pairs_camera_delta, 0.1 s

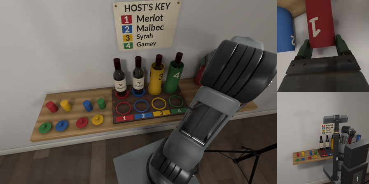R 388 -161 693, 8 -4 100, -99 -8 7, 69. Base. Camera 592, 0 -64 -77

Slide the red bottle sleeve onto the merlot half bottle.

position x=+0 y=+0 z=+0 grip=-11 | base forward=+0 left=+0 turn_left=+0.0
